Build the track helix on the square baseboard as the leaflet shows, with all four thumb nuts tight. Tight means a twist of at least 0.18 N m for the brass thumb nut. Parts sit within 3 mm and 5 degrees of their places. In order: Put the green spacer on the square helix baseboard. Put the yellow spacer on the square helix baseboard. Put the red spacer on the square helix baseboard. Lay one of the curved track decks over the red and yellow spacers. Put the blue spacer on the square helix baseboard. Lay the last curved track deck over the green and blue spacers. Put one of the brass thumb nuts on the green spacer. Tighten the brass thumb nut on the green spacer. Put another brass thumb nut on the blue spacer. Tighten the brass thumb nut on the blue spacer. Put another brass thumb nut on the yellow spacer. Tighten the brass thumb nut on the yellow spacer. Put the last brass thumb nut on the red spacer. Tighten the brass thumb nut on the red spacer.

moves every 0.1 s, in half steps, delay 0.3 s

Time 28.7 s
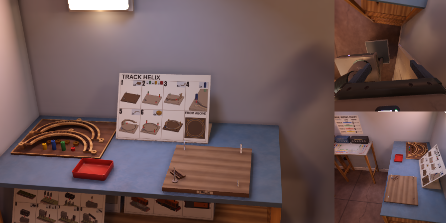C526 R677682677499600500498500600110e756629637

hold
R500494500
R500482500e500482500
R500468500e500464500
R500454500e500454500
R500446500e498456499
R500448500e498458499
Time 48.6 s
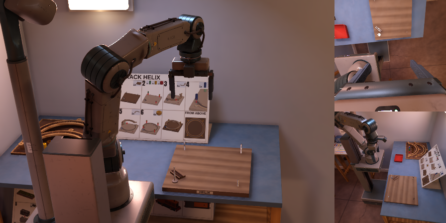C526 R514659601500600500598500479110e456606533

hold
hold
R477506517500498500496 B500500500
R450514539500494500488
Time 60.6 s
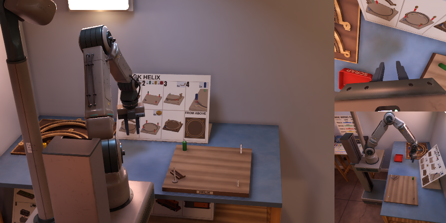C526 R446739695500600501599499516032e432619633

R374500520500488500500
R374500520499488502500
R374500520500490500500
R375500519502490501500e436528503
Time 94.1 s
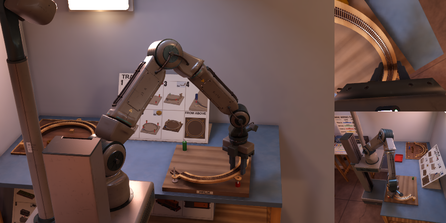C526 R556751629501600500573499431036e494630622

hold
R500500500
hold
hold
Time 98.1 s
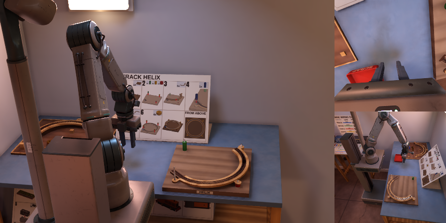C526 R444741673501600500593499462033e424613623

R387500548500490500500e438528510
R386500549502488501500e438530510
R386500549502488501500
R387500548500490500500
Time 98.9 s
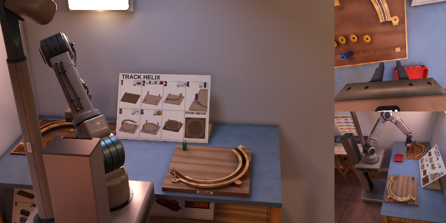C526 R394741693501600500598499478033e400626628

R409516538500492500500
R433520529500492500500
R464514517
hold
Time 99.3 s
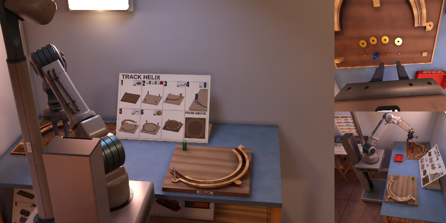C526 R370743703501600500599499486033e390638632

hold
R503500500
hold
hold
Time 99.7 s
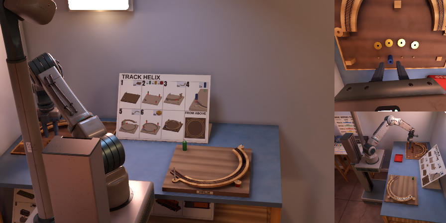C526 R363745705501600500599499488033e388642634

hold
R503500500
hold
hold
hold
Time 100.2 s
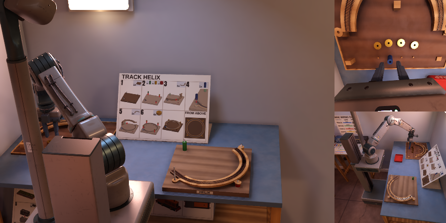C526 R363745706501600500599499488033e389641634

R498518499
R498536499
R500546500
R500542500
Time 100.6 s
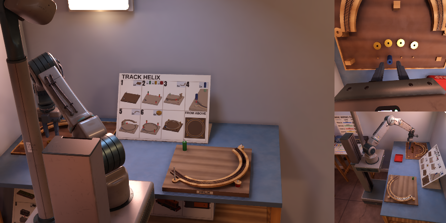C526 R364746705501600500599499488033e388642634

R500526500
R500508500
hold
R501498498500500500467
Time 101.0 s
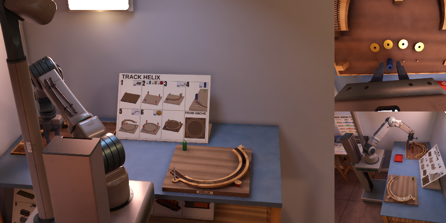C526 R363755705501600500599499488033e387646637

hold
hold
R500500500
hold
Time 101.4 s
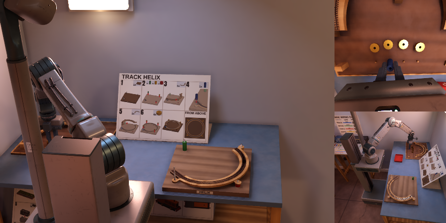C526 R363755705501600500599499488017e387646637

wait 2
R501470498e501484487
R504438498e506466478
R518410489502502501500e518442468
R538400477500504500500
R562410462499504502500
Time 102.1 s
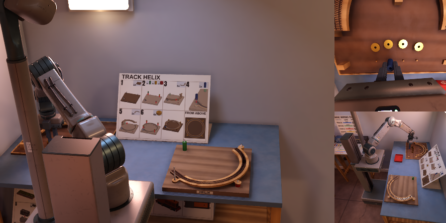C526 R364748705501600501599499488017e388643634

R581432449498504499500
R595456442498504499500
R599472440
R603484439498502499500
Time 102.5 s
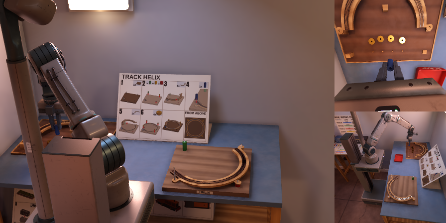C526 R376730698500600501599500486017e396626625

R606492436498504499500
R604498434500504500500
R603500436500504500500e547464464
R605500437
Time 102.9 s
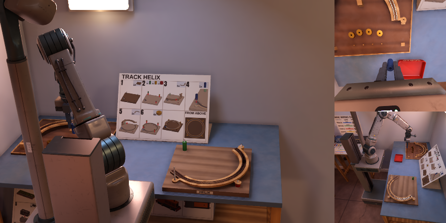C526 R398726686500600501599500483017e408614616

R603500436498504499500
R605500437498504499500
R603500439500504500500
R603500439500504500500
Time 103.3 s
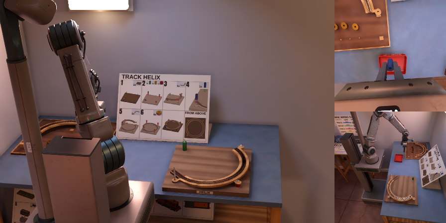C526 R421726672500600501598500481017e420606608

R603500436
R603498436498504499500
R602498437
R602500437498504499500
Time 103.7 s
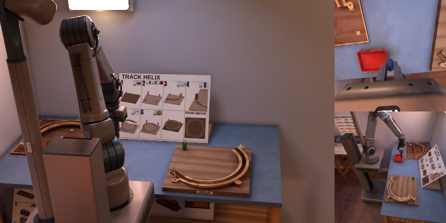C526 R443726659500600501598500478017e431602601

R602502437
R603502439500504500500
R603502439500504500500
R603504439500504500500
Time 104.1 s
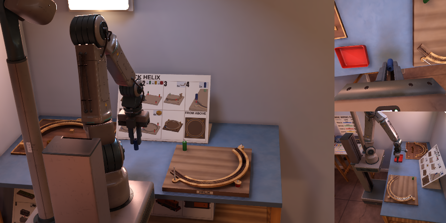C526 R466726646500600501597500476017e440599596

R599508440498504499500e525506519
R584516451e522510532
R563522464498502499500
R534516482
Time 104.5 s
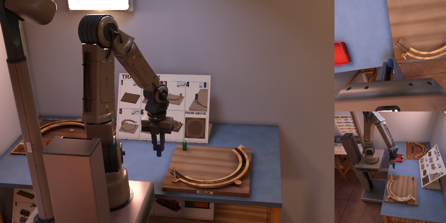C526 R488727633500600501596501473017e447600596

R511504494
hold
hold
hold
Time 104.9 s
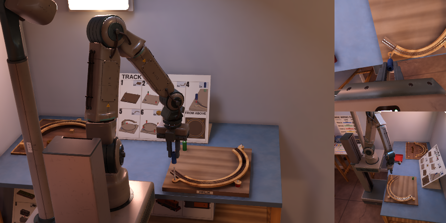C526 R497730628500600500596500472017e450602601

hold
R499500502
hold
hold
hold
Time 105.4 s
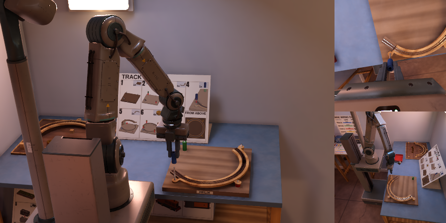C526 R496730628500600500596500472017e450602601

R500516500
R500530500
R500530500
R500520500
R498510499
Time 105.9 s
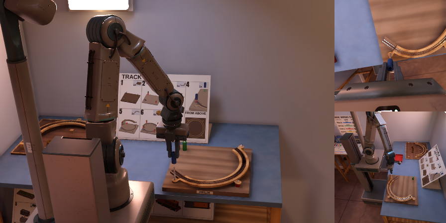C526 R496732628500600500596500472017e451603605

hold
hold
hold
R500516500
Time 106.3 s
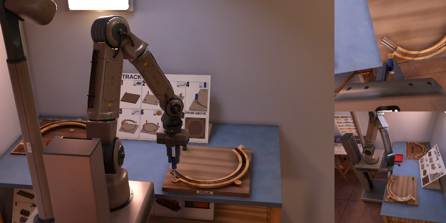C526 R496736629500600500596500472017e453604607

R500532500
R501542498
R501542498
R500540500
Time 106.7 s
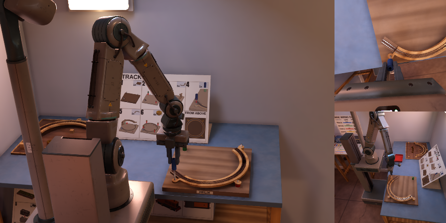C526 R496739628500600500596500472017e455605610

R500536500
R500522500
hold
hold
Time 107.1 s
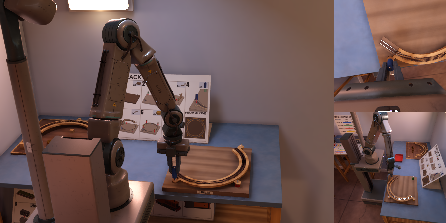C526 R496748628500600500596500472017e461610616

hold
R500500500500500500515
hold
hold
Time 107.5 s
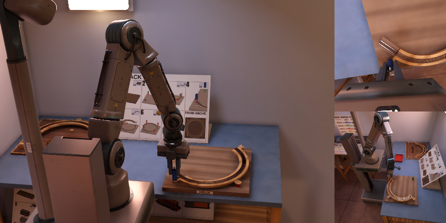C526 R496749628500600500596500472017e462610616

hold
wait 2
R500468500
R496440507500502500503
R470438538500516500500
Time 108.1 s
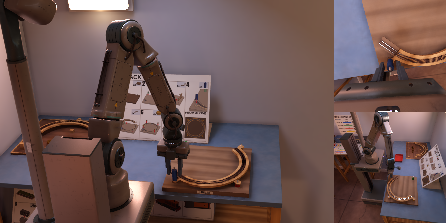C526 R496749628500600500596500472032e462610616

R443458569496532502504
R427478590493538502500e421506527
R425488596493540502500e426516539
R422494596495540503500e434522543
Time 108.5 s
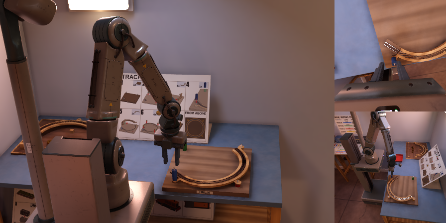C526 R490738636500600499592500461036e449605612

R422498596497540503504
R421500598497540503500
R421500598496540505500
R422500599498540506500
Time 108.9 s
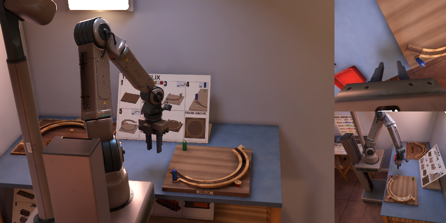C526 R473736656497600496577499436040e434610620

R422502599499540504505
R422500599499540504500
R421500598498540506500e452546537
R422500599499540507500e454548537
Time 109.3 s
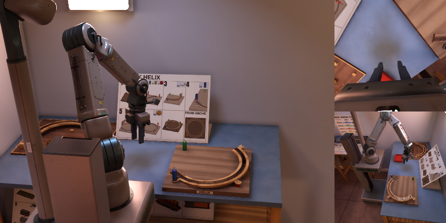C526 R455736677493600495555499416045e422617628

R422500599500540506504
R422500599500540506500
R421502601500540506500
R422500602500540506500
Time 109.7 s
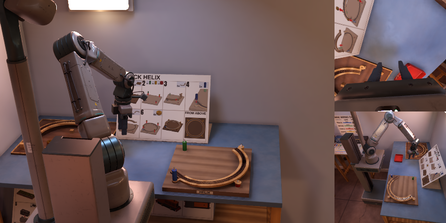C526 R438736698488599496528499404049e412627636

R424500600500540506500
R425500602503540505500
R424502603503540505500
R425506602503540505500
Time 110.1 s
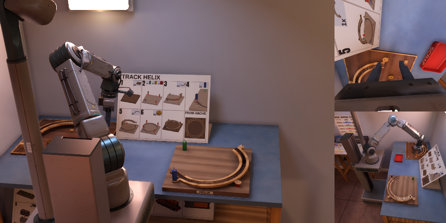C526 R420736719483599499499499400049e406639644

R425514602503540505500
R429528600503540505500
R434542594505540504500
R454554569505534504500
